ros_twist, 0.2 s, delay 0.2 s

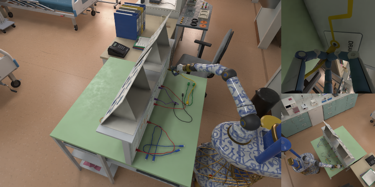R 653 -524 62, 75 -30 -59, 27 -68 69, 2, tips 0 -11 132, 6 3 128, -8 6 133. Base. Camera 527 789 1185, 21 -62 -75, -95 -32 0

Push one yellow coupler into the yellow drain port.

twist: {linear: {x: 0.018, y: -0.002, z: 0.000}, angular: {x: 0.00, y: 0.00, z: 0.00}}
gripper: {position: 0.000}
thumb: {thumb_x: 0.000, thumb_y: 0.006, thumb_z: -0.005}
index: {index_x: -0.011, index_y: -0.005, index_z: -0.007}
middle: {middle_x: 0.009, middle_y: -0.004, middle_z: -0.012}
cmd_vel: {linear: {x: 0.000, y: 0.000}, angular: {z: 0.00}}
